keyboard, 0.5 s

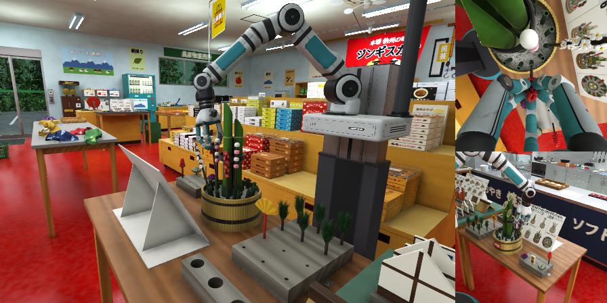R -57 196 975, 16 97 -18, -79 23 57, 17, tips 0 -15 146, 15 -5 145, 10 14 145, -10 14 146, -15 -5 145. Base. Camera 1190, 0 22 98, 100 -2 0

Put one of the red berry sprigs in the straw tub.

> d1 f12 s1 x15
